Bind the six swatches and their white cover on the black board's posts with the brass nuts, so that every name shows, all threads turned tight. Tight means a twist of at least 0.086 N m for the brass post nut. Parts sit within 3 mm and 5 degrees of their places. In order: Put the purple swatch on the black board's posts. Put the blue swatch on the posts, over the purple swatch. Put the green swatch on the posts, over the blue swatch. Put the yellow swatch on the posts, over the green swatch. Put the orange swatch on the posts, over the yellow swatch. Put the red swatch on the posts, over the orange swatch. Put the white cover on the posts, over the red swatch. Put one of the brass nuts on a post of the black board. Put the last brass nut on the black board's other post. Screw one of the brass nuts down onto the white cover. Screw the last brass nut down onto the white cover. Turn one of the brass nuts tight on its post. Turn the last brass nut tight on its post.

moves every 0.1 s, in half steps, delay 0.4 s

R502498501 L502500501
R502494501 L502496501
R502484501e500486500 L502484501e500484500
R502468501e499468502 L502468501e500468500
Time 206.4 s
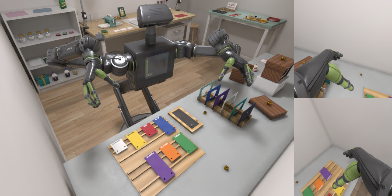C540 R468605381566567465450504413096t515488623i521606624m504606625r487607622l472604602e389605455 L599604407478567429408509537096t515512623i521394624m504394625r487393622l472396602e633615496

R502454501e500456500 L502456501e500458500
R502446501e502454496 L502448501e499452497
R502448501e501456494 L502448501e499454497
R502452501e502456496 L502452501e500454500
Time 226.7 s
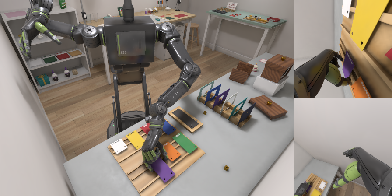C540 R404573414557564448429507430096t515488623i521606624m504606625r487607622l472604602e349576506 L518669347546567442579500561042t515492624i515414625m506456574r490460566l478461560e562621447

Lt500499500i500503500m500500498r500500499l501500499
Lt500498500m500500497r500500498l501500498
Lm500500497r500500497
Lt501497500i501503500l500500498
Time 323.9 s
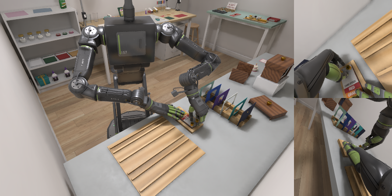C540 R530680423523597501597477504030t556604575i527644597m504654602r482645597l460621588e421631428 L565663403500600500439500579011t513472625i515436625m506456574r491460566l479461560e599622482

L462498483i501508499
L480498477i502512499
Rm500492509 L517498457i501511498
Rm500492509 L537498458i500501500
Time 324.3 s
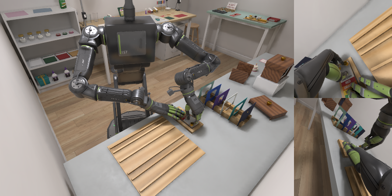C540 R530680423524597500597476504030t556604575i527644597m504653602r482644598l460621588e420631428 L562663404501600500438501578014t514471624i514429626m506456574r491460566l479461560e597623480

L530498489
L520498514i499497500
L519498521
L522498518
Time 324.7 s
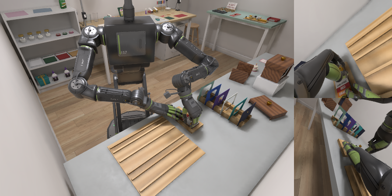C540 R529680423524597501597476504030t556604575i527644597m504653601r482645597l460621588e420631428 L559663397500600500439500579009t515471624i516438625m506456574r491460566l479461560e594624475

L528500516t493501500
Rm501491510 L513502531t490500500
L486504554e514496521
L468502546t490495499
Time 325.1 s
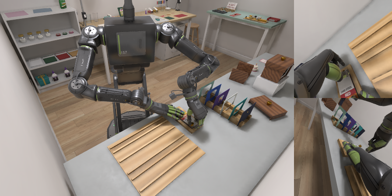C540 R529680423524597501597476504030t556604575i527644597m504654602r482645597l460621588e420631428 L564663396499600499439500579009t521471624i515436625m506456574r491460566l479461560e596623477

Rr500499502 L469498513t499498499
Rm501490509r500499502 L475498487t502499500
Rm501490509 L477498479
Rm501491508r500500501 L469498477t502501500i500499501
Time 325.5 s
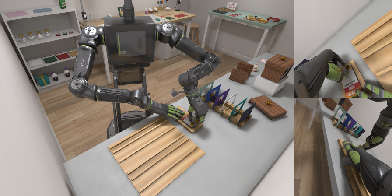C540 R529680423524597500597476504030t556604575i527644597m504654602r482645597l460621588e420631428 L565663403500600500439500579012t515473625i515436625m506456574r491460566l479461560e599622482

Rm502492507 L459498475i500498501
Rm503491509 L471502460
L493504434
Rr500502498 L508506437i500498500
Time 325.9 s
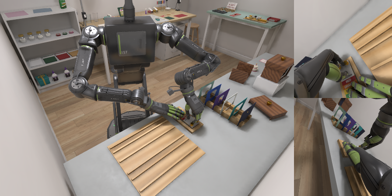C540 R530680423524597500597476504029t556604575i527644597m503652603r482644599l460621588e420631428 L562663405501600500437500578009t514471624i515437625m506456574r491460566l479461560e598623480

Rm502494507r500501499 L523504480i500501499
Rm500492508 L524498514i500501500
Rm498492509r500497503 L523496525
Rm498492509 L521496520
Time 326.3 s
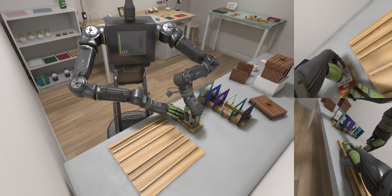C540 R529680424525597500597475504029t556604575i527644596m504652603r482644599l460621588e419632428 L560663398500600500438500579012t515472624i515433626m506456574r491460566l479461560e594624475

Rm498492508r500498501 L526500515t494499500
Rr500500499l500499500 L513500527t491497500
L486502549t490494499
Rm499492508r500499500 L465500543t495495499
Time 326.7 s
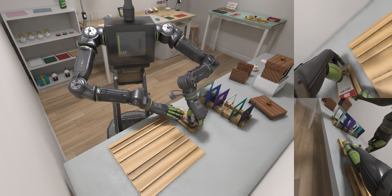C540 R529680423524597501597476504030t556604575i527644597m506653602r482645598l460621588e420631428 L564663396500600499439500580011t520472624i515435626m506456574r491460566l479461560e596623477

Rr500499500l499504495 L467498512t501499500e493500487
Rm499492508r500501499 L480498490e489498481
Rr500500501 L488498489
Rr500500501 Li501504499
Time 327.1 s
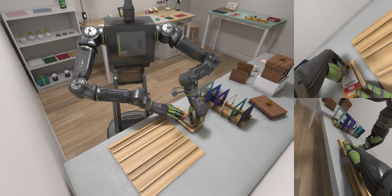C540 R529680423524597501597476504030t556604575i527644597m505653602r482645597l461619590e420631428 L565663403500600500439500579011t514472625i515435626m506456574r491460566l479461560e599622482

Rm499492508
Li501506498
Li501507498
Rm499492509 L483498494i502508498
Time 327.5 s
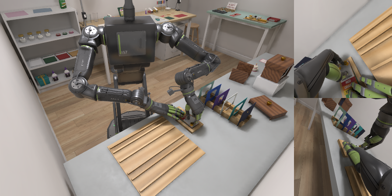C540 R530680423524597501597476505029t556604575i527644597m504653602r482645596l460620589e420631428 L562663404500600500438500578012t514471625i514432626m506456574r491460566l479461560e598623481

L475496487i502509498
Rm499493508 L468496484i502511498
L463498485i502514498
L482500478i502516497
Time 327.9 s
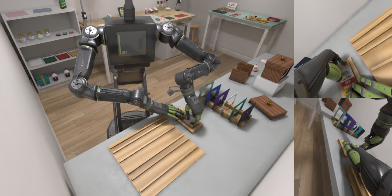C540 R530680423524597501597476505029t556604575i527644597m504653602r482645597l460620588e420631428 L562663404501600500438500578012t514471625i514431626m506456574r491460566l479461560e598623480

Rm498493507r500499501 L520498456i501509498
Rm498492508 L537498458i499497501
Rm499493508r501499502 L530498489i499493502
Rm499492509 L520498513
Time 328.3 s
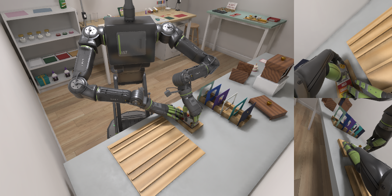C540 R529680423524597501597476505030t556604575i527644597m505654602r482645597l460620588e420631428 L557663401500600500439500579010t514471625i515434625m506456574r491460566l479461560e595624476

L520498519
Rm498491509 L522498518t497501500
Rr500500501 L529500519t494501500
L514502530t490499499
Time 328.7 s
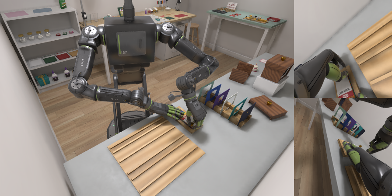C540 R529680423524597501597476505030t556604575i527644597m504654601r482645597l460620588e420631428 L563663395500600500439500579008t515471625i516439625m506456574r491460566l479461560e595623475

Rm499492508 L485502551
L464500545t493495498e504502506
Rr500499501 L469498513t500499500
Rr500500499 L475498487t502500501
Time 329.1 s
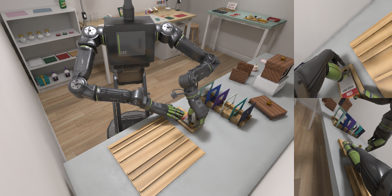C540 R529680423524597501597476505030t556604575i527644597m504654602r482646597l460621588e420631428 L565663398499600499439500580014t523476625i516436625m506456574r491460566l479461560e597622479

Rr500499500 L474498480t503500501
Rr500500499l500502497 L468498479
Rr500501498 L462498483i502508499
Rm500494506r500501498 L479498476i502513498
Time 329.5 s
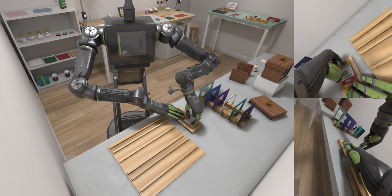C540 R529680423524597500597476505030t556604575i527644597m504653602r482645598l460621588e420632428 L562663405500600500438500579011t512471624i515434626m506456574r491460566l479461560e599623481

Rr500501497 L516498454i501512498
Rr500501497 L537498458i500502500
Rr500501496 L530498490i499498500
Rr499502496 L520498514i499497500
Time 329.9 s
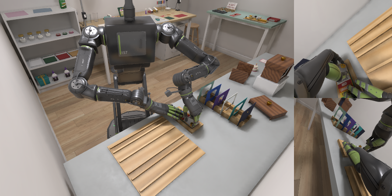C540 R530680423524597500597476505029t556604575i527644597m504653603r483644599l461620588e420632428 L558663401500600500439500579014t515471625i515428627m506456574r491460566l479461560e595624477

Rr499503494 L520498519
Rr499500499 L522498518
Rr500498503 L527500518t493501499
L513502531t490500499
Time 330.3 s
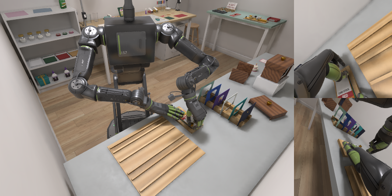C540 R529680423524597500597476505030t556604575i527644597m505654602r483646597l461620588e420631428 L563663395500600500439500579009t516471625i516438625m506456574r491460566l479461560e595623475

Rm499492509r500498504 L487502552t489497499e512496520
Rr500499501 L466500545t492496499
Rm499491509r500499502 L467498512t499499500
L475498487t502499500i500499500
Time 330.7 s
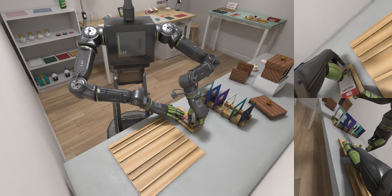C540 R529680423523597501597477504030t556604575i527644597m504654601r482646595l461620588e420631428 L565663397499600499439500580013t524474625i515436625m506456574r491460566l479461560e597622479

L474498480
Rm501492508r501500500 L467498477t502500500
Rm501492509r501499501 L459500475
Rm502492509r501500500 L475508469i501505500
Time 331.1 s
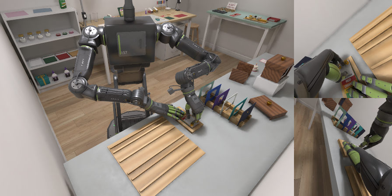C540 R529680423524597500597476505030t556604575i527644597m504654602r482645597l461620588e420631428 L562663405500600500438501579011t512471624i515435625m506456574r491460566l479461560e599623481

Rm501492508 L513508453
Rr499500500 L537498458
Rr499500500 L531496491
L521496515
